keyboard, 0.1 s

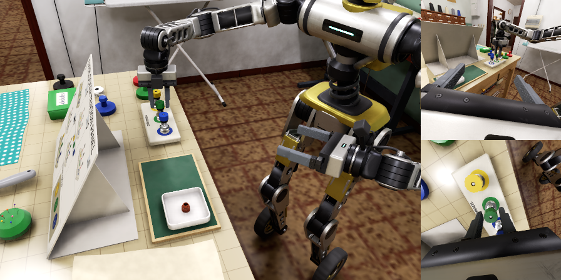R -146 577 896, 0 100 0, 100 0 9, 35. L 197 475 596, -83 7 55, 56 14 82, 110. Base. Camera 656, 1 63 78, 100 -2 0

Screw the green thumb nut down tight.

R> q11 z5
